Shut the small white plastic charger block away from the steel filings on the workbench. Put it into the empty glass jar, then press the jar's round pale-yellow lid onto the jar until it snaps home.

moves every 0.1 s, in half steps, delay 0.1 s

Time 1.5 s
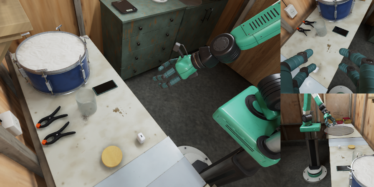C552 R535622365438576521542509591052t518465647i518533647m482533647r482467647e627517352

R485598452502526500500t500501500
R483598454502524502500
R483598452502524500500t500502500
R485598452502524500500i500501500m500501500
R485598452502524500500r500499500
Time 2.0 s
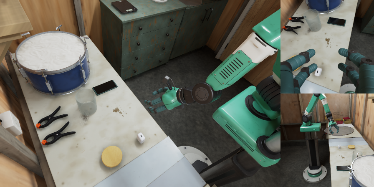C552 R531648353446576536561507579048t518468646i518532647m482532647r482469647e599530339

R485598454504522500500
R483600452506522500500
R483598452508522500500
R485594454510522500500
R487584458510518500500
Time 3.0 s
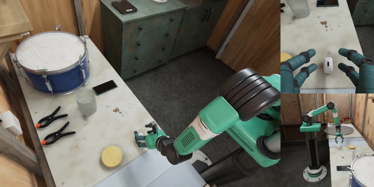C552 R526687335459570559582500557048t518468646i518532647m482532647r482468647e573571310

hold
R496512504
R496528508
R494540510
R494544512
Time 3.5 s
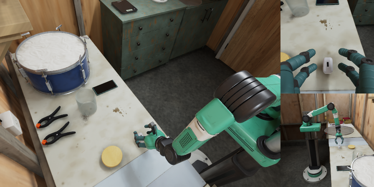C552 R525691336459570559582500557048t518468646i518532647m482532647r482468647e572574310

R496538510
R498526508
R498512504
hold
hold
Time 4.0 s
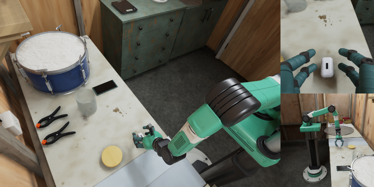C552 R524698338459570559582500557048t518468646i518532647m482532647r482468647e568581310

R500500500t500505500i500494500m500494500r500506500
Rt500511500i500488500m500488500r500512500
Rt500511500i500488500m500488500r500512500
Rt500502500i500498500m500498500r500502500
Rt500512496i500481494m500481494r500519494
Rt500528486i500461478m500460478r500540478
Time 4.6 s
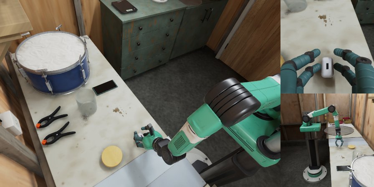C552 R524698338459570559582500557027t518478646i518522647m482522647r482478647e568581310

Rt500541474i500447459m500446458r500554458
Rt500530479i500462467m500446456r500554456
R500496500t500522486i500472479m500451464r500549464
R498476500498498500500t500516490i500479486m500457473r500543473
R494454504498494498500t500510494i500486492m500464480r500536480
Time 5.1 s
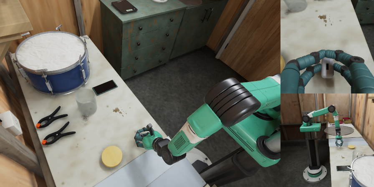C552 R524698338459570559582500557000t518493641i518502638m482518645r482482645e568581310

R482430512496490498500t500503498i500494497m500472487r500528487
R468416518492484498500t500497500i500503501m500481492r500519492
R450416529490480498500t500491503i500512505m500491497r500510497
R439426537490478500500t500487504i500518507m500497499r500503499
R427438543490474502500t500495503i500508504m500490497r500510497
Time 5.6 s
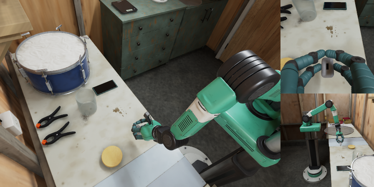C552 R517680341454574550575502566001t518488642i518505640m482520646r482481646e572564320

R421450545490472504500t500514493i500482490m500469485r500530485
R417460549492472508500t500532481i500459470m500452467r500548467
R413466551492470512500t500534476i500456461m500445454r500555454
R417476549494470512500t500523485i500470476m500449460r500552460
R421480547494470514500t500517490i500478485m500454469r500546469
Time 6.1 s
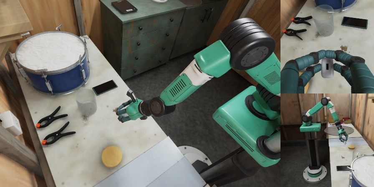C552 R496667353440574530556511582000t518492639i518501637m482518645r482482645e572556340

R423486543496472514500t500511494i500485491m500460477r500539477
R427490541498474512500t500505497i500493496m500468484r500532484
R421492541502474506500t500498500i500501501m500476490r500524490
R413492547506476500500t500492503i500510505m500485495r500514495
R409494551510480496500t500486505i500518508m500496499r500504499
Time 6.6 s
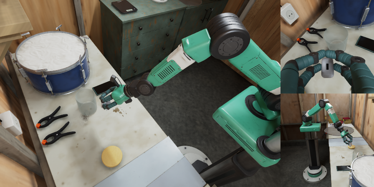C552 R474663365428568512532517593000t518491640i518503638m482519646r482481646e568562355

R409496549512482494500t500494503i500509504m500488496r500512496
R411496545514484496500t500515493i500481489m500466483r500534483
R417498543514486498500t500534479i500457466m500449462r500551462
R432498533514490500500t500534476i500457461m500445452r500555452
R454498523510496502500t500523484i500471476m500448458r500552458
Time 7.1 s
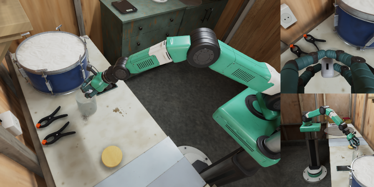C552 R451662378430571508517505598000t518492639i518502637m482518646r482481646e560581363

R478496510506498502500t500517489i500478484m500453467r500547467
Rt500511493i500485490m500460475r500541475
Rt500505497i500493496m500467483r500534482
Rt500499500i500501501m500475489r500525489
R498500498t500492503i500509505m500484494r500516494
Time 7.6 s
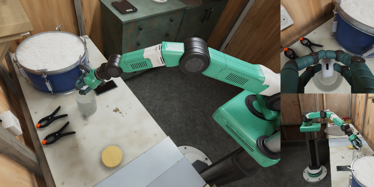C552 R445662381429570510514500599000t518491639i518502637m482519646r482481646e558589364

Rt500486505i500518508m500494498r500506498
Rt500487505i500518507m500497499r500503499
Rt500511496i500487493m500472487r500529487
Rt500532482i500459471m500452467r500548467
Rt500539473i500452457m500445452r500556452
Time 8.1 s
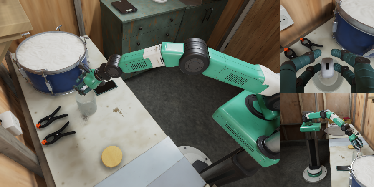C552 R444662381429570510514500599005t518487642i518508641m482519646r482481646e558589364

Rt500525482i500468472m500446454r500554454
Rt500519487i500475481m500451463r500550462
Rt500513491i500482488m500456472r500544471
Rt500507496i500489494m500463480r500537479
Rt500501499i500497499m500471486r500530485
Rt500495502i500506504m500479492r500521492
Rt500490504i500514507m500489497r500511496
Rt500485505i500521508m500497499r500503499
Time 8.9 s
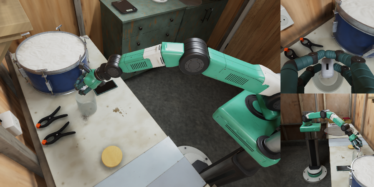C552 R444662381429570510514500599000t518489640i518503638m482519646r482481646e558589364

Rt500504499i500496498m500476490r500524490
Rt500526485i500467476m500455470r500546470
Rt500539473i500452457m500444452r500556451
Rt500526481i500467470m500445452r500555452
Rt500520487i500474480m500449460r500551460
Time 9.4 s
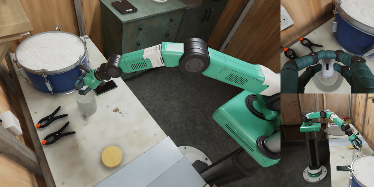C552 R444662381429570510514500599000t518492638i518501635m482519645r482482645e558589364

R500508500t500514492i500481488m500454469r500546469
R502526500t500508495i500487493m500460476r500539476
R502546500t500502498i500495498m500468483r500532483
R500560500t500496502i500503503m500476490r500524490
R500560500t500491504i500512506m500485495r500515495
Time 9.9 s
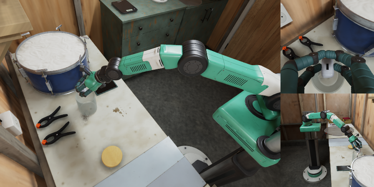C552 R445667381429570510514500599000t518491638i518502636m482519645r482482645e557592364

R500548500t500486506i500520509m500495499r500505499
R500530500t500502499i500498499m500476489r500524489
R500514500t500525486i500469478m500454470r500545470
Rt500538473i500454457m500444451r500555451
Rt500526481i500467470m500445452r500555452
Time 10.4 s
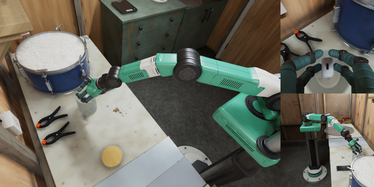C552 R444678381429570510514500599000t518491639i518503638m482519646r482481646e556601365

Rt500520487i500474480m500449460r500551460
Rt500514492i500481488m500454469r500546469
Rt500508495i500488493m500461477r500540477
Rt500502499i500495498m500468484r500532484
Rt500496502i500503503m500476490r500524490
Rt500491504i500512506m500486495r500515495
Rt500485506i500520509m500496499r500505499
Rt500495502i500508503m500486495r500514495
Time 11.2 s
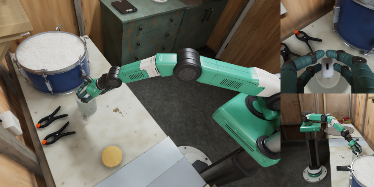C552 R445678381429570510514500599007t518485641i518508640m482520646r482481646e556601365

Rt500500501i500502501m500488496r500512496
Rt500498501i500505501m500496498r500503498
Rt500490503i500514503m500505500r500494500
Rt500489503i500515504m500508501r500492501
Ri500510502m500509501r500491501
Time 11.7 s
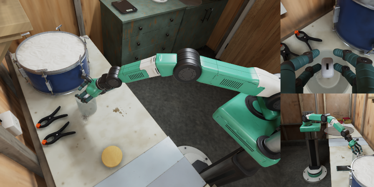C552 R445678381429570510514500599033t518474645i518523645m482522646r482478646e556601365

Rt500498501i500504501m500509501
Rm500509501r500493501
Rt500501500i500499500m500509501r500493501
Rm500509501r500492501
hold
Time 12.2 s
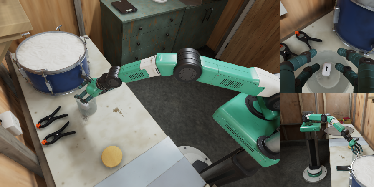C552 R444677381429570510514500599043t518471647i518529647m482526646r482475646e556600365

R500500500m500509501r500492501
Rt500501500i500499500
Rm500505500r500495500
Rr500496500
Rm500503500
R500500500r500497500
Rm500502500
Rr500498500
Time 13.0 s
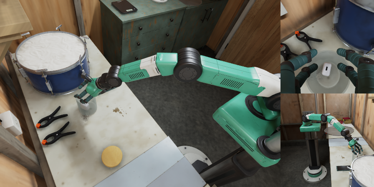C552 R445677381429570510514500599041t518472647i518528647m482531647r482470647e556600364

Rm500501500r500499500
Rt500498500i500502500m500502500r500497500
hold
hold
Rr500498500
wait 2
R500480500t500492500i500509500m500511500r500489500
R502458496t500480500i500520499m500526499r500474499
R516446478500498502500t500469500i500531500m500533499r500467499
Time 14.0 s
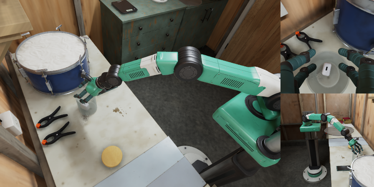C552 R444674381429570510514500599053t518466647i518534647m482536647r482464647e556599364

R531452454500494500500t500472500i500528500m500526500r500474500
R545464433500492500500t500483499i500518499m500513500r500486500
R553476421500490500500r500496500
R555488415500488500500
R555492413500488500500
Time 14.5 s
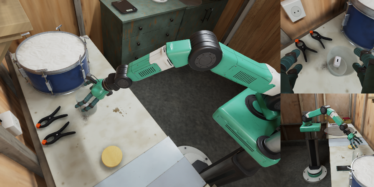C552 R455664365428569506508500600115t518434647i518565647m482566647r482434646e561578358

R557496415500488500500
R557498413500486500500
R557500413500486502500
R555504413500486500500
R555510415500486500500
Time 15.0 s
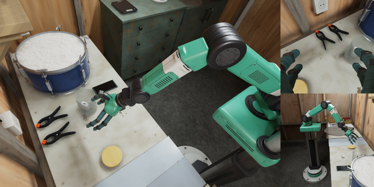C552 R470664342427568497496500600116t518434646i518566646m482566647r482434647e566565348

R555516417500486500500
R553526419498486500500
R551536421498484500500
R545554431500486500500
R539568439500488502500
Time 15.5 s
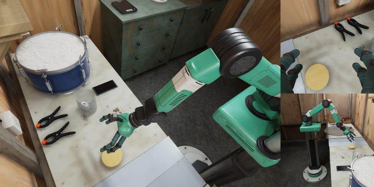C552 R485670320428568487482500598116t518434646i518566646m482566647r482434647e569562337

R529580458500492502500
R518582474500494500500
R508568488
R502548496
R500524500
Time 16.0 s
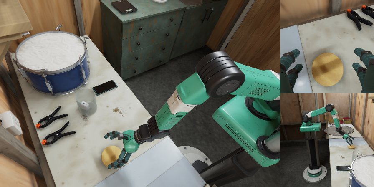C552 R490689312428568483477500597116t518434646i518566646m482566647r482434647e564576329

R500508502
hold
hold
R498512500
R496528498
R494542498
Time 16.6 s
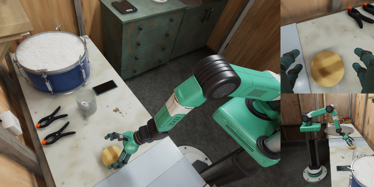C552 R490692312428568483477500597116t518434646i518566646m482566647r482434647e562580329

R494544498
R494538498
R496528498
R498514500
hold
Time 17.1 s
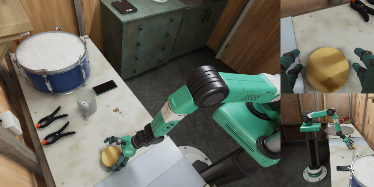C552 R488702311428568483477500597116t518434646i518566646m482566647r482434647e560589328

hold
hold
Rt500513500i500488500m500488500r500512500
hold
Rt500507500i500498500m500497500r500503500
Rt500510501i500482501m500483501r500518501
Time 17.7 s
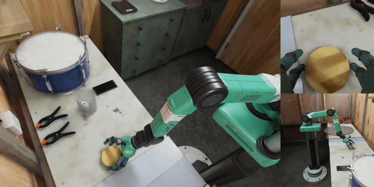C552 R488703312428568483477500597098t518444646i518557646m482557647r482443647e559589328

Rt500528499i500455495m500455496r500546496
Rt500547491i500431478m500430479r500570479
Rt500540489i500444477m500429476r500571476
Rt500474501i500538504m500499499r500501499
Ri500555513m500499499
